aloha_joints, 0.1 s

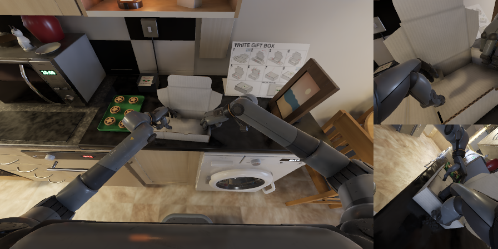R joints 30 51 -41 108 80 -59 -50, 530 -106 33, 17 6 -98, 2 100 6, 3, tips 16 41 121, 25 61 124, 6 60 122, -13 42 56. L joints 10 34 -33 111 25 -43 37, 570 86 37, 15 -42 -90, -94 21 -26, 49, tips 17 -14 124, 26 -79 125, 6 -78 125, -13 -40 66. Torso joints 756. Base. Head 1 52. Camera 120 2 590, 61 1 -79, 1 -100 0
[0.168, 0.599, -0.570, 1.936, 0.444, -0.742, 0.643, 0.51, 0.017, -0.014, 0.124, 0.026, -0.079, 0.125, 0.006, -0.078, 0.125, -0.013, -0.040, 0.066, 0.522, 0.890, -0.708, 1.887, 1.404, -1.021, -0.866, 0.03, 0.016, 0.041, 0.121, 0.025, 0.061, 0.124, 0.006, 0.060, 0.122, -0.013, 0.042, 0.056, 0.756, 0.000, 0.000, 0.000, 0.014, 0.914]

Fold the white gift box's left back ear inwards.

[0.118, 0.678, -0.531, 1.999, 0.509, -0.733, 0.624, 0.70, 0.017, -0.004, 0.124, 0.027, -0.090, 0.125, 0.006, -0.093, 0.124, -0.013, -0.040, 0.066, 0.520, 0.872, -0.731, 1.843, 1.402, -1.024, -0.887, 0.00, 0.020, 0.065, 0.109, 0.024, 0.046, 0.119, 0.006, 0.048, 0.118, -0.013, 0.042, 0.057, 0.755, 0.000, 0.000, 0.000, 0.014, 0.914]
